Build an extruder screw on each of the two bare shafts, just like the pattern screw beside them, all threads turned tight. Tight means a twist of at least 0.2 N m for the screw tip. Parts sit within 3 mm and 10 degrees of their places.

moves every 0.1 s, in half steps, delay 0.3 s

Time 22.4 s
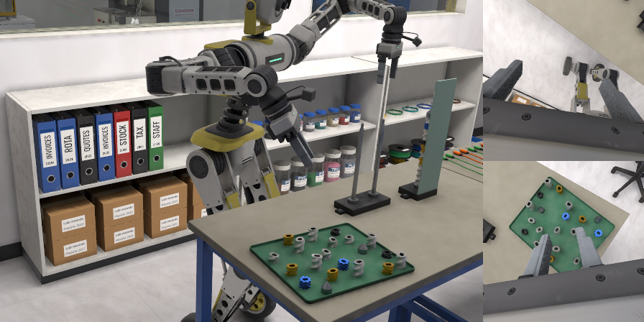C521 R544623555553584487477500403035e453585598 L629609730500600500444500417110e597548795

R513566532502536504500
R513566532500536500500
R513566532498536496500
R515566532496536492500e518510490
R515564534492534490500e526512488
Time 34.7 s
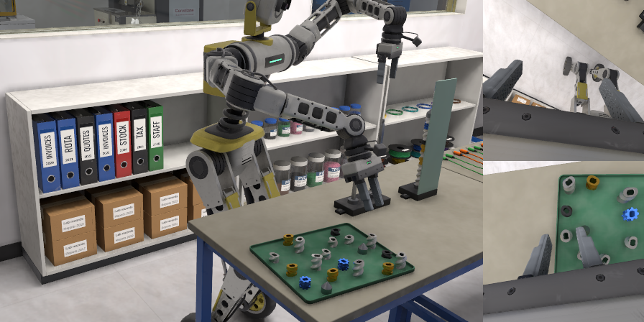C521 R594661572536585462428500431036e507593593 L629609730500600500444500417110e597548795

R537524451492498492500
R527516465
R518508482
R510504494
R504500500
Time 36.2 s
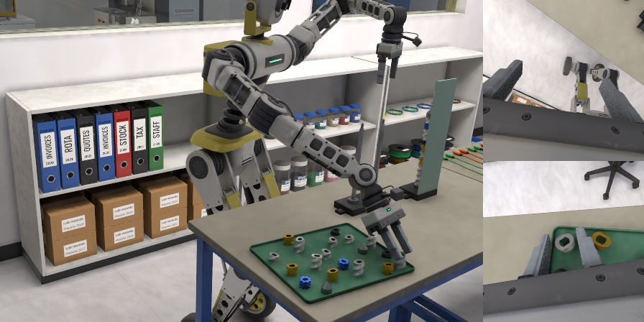C521 R607681553547575453429500429036e521609602 L629609730500600500444500417110e597548795

hold
R498502500500500498464
hold
R500500500
hold
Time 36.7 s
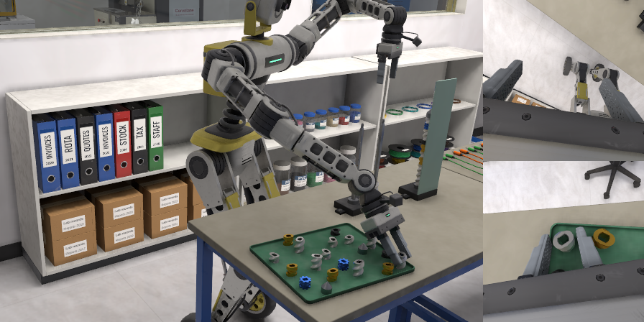C521 R607683553547574453429500429028e521610602 L629609730500600500444500417110e597548795

R500494500
R500482500e500480494
R500460498e492468488
R502440500
R502424504500498502500
R508410512500492502500
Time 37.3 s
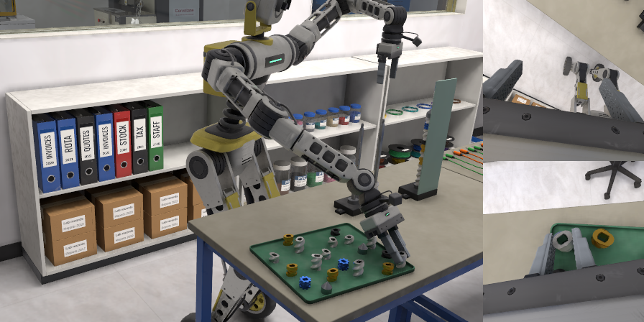C521 R607680553548574453429500429025e520606601 L629608730500600500444500417110e597548795

R510402524500486500500
R511402534500480500500
R509408546500474500500
R505414558500470500500
R497420566500468500500e462458487
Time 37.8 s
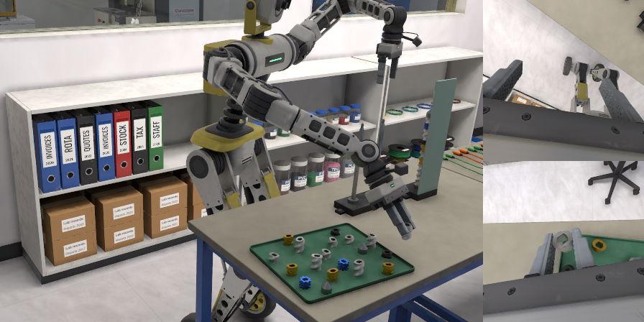C521 R609658556551574456435500424025e513594596 L629609730500600500444500417110e597548795

R491426572500464500500e458460489 Le500502500
R486434578502464500500
R480444582502464500500
R478444584500464500500
R472452585500464500500
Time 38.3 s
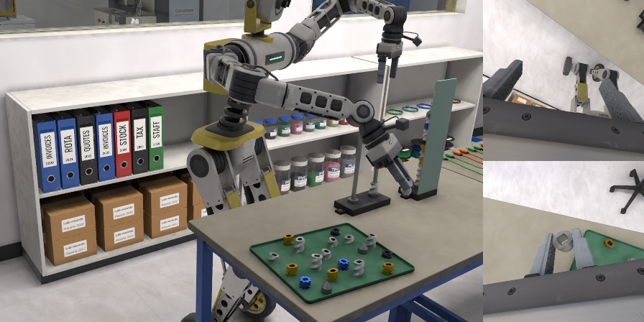C521 R609637571561574470457499410025e505584593 L629609730500600500444500417110e597547795

R468454587502464500500
R462458591502466500500
R460462593500466500500
R460464593500468502500e472486501
R462470587502472502500e478482502
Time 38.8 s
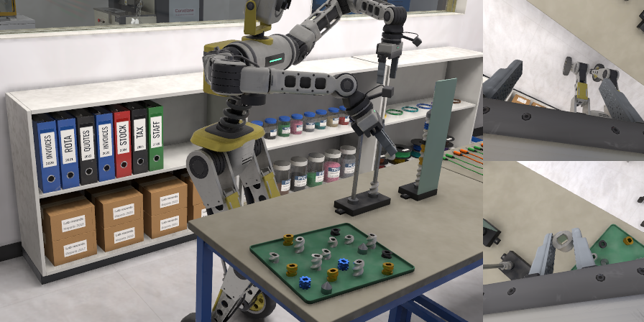C521 R601622596567574494491500400025e491580591 L629609730500600500444500417110e597548795

R465476575502478500500
R473484561500484500500
R483488542500490500500
R491492526502494500500
hold
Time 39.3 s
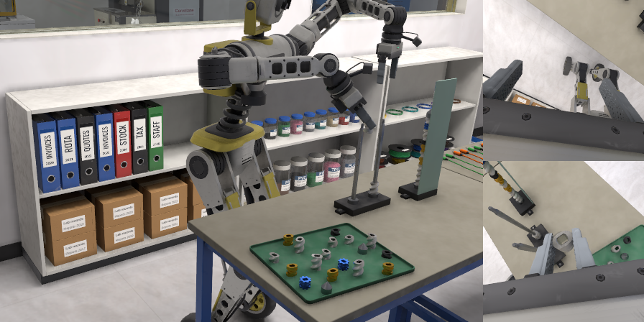C521 R591614617566574510515500401025e485577591 L629609730500600500444500417110e597548795

hold
hold
R513502540
R521504574
R521506572
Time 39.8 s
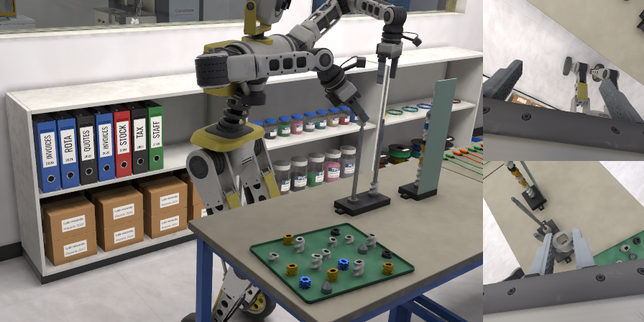C521 R588612623566574514520500402025e484576591 L629609730500600500444500417110e597548795

R515506550
R506510524500500500500
R502514508
R500518500
R500522500
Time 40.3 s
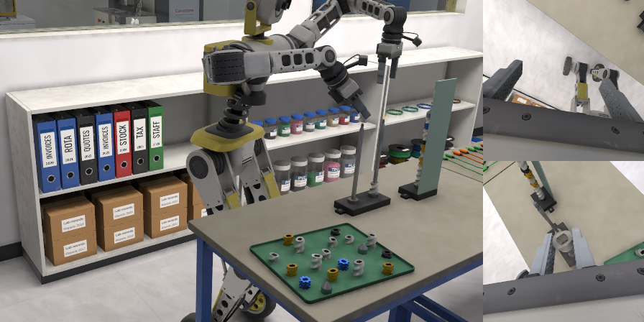C521 R593614637566574513520500402025e494574592 L629609730500600500444500417110e597548795

R500526500
R500534500e504508500
R500546500e502510498
R500560500
R500576500
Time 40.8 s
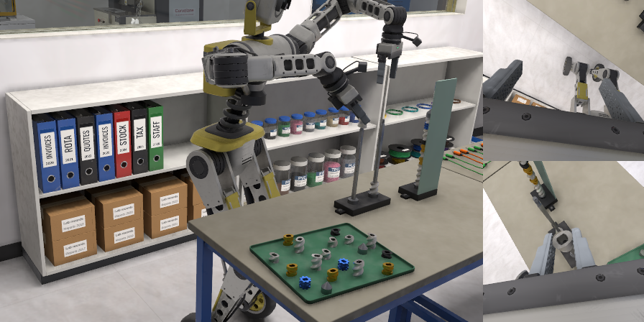C521 R593620638566574513520500402025e496577592 L629609730500600500444500417110e597548795

R500586500
R500590500
R498592498
R500592498e514546504
R500592500e512546504
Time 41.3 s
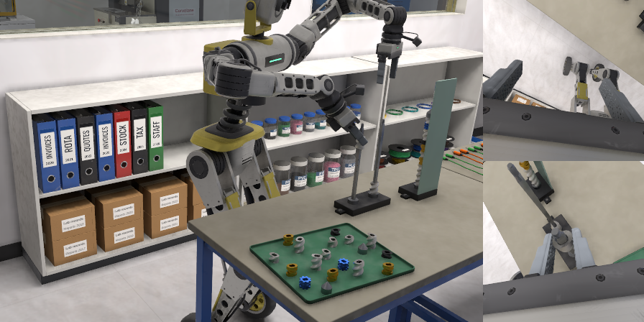C521 R593639638566574513520500402025e498586591 L629609730500600500444500417110e597548795

R498590500e510550506
R498588498e510550508
R500574500
R500556500
R498534500
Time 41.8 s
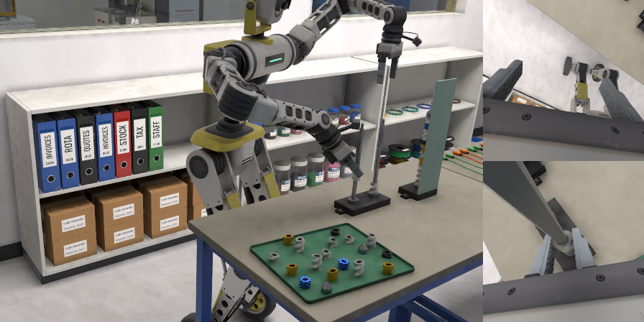C521 R593662638566574513520500402025e500597592 L629609730500600500444500417110e597548795

R498520498
hold
hold
hold
R500500500500500500511
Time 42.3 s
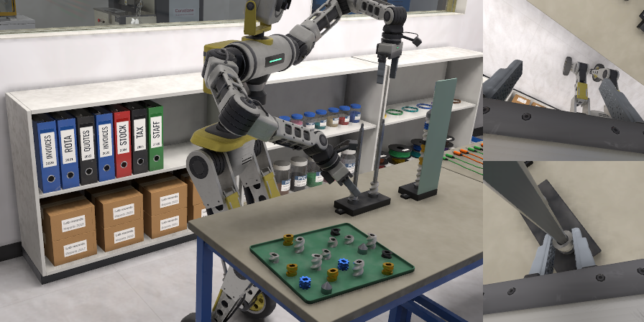C521 R593676638566574514520500402025e502606594 L629609730500600500444500417110e597548795

hold
hold
R500500500
R490494498
R474482495
R462472479500504500500
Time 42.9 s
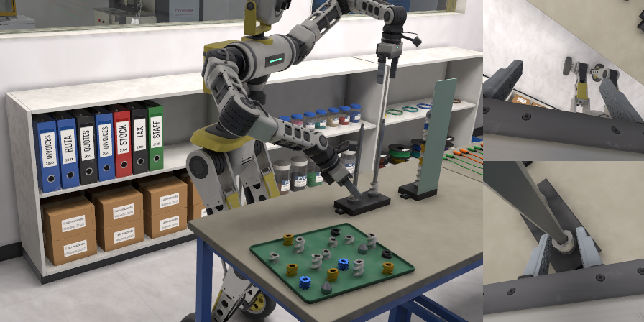C521 R593676638566574514520500402036e502606594 L629609730500600500444500417110e597548795

R457468457500508500500
R463470431500514500500e440464489
R476476406500522500500
R488484390500528502500
R492490382500532502500
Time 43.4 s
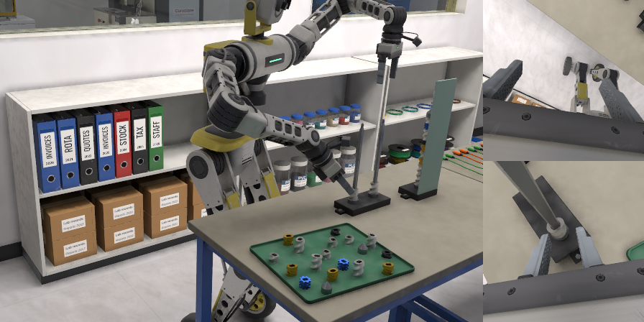C521 R586670633566574511517500401036e492602592 L629609730500600500444500417110e597548795

R496492382500536500500
R496494382500538500500e486492500
R496498382500538500500e496494500
R496500382498538500500e500498500
R496504382498538500500e508502500
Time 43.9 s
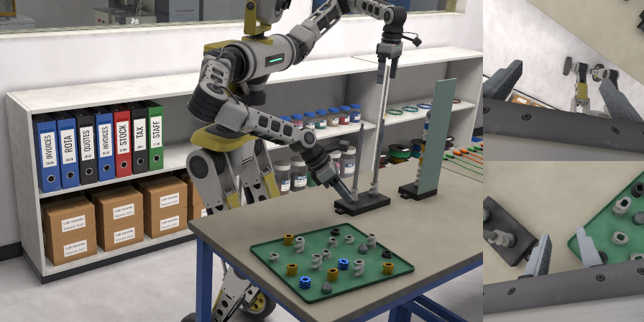C521 R582666604567574494491500400036e481597591 L629609730500600500444500417110e597548795

R496506384500538500500e514504500
R496510384500536500500e520504500
R494512384500532500500e528506499
R494514394498528500500e528508501
R492518410498524500500e530510501
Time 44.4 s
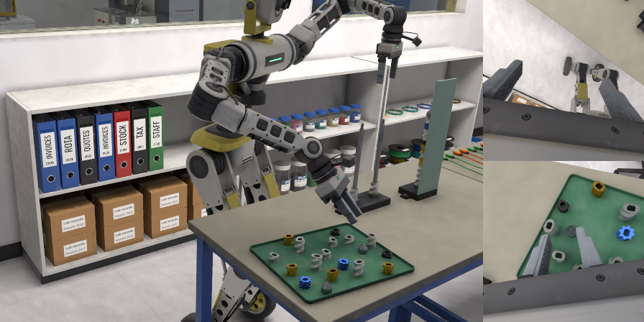C521 R580667569559574469454500411036e483596591 L629609730500600500444500417110e597548795

R493518430500516500500
R495514450500510500500
R497508472498506500500
R500504490
hold
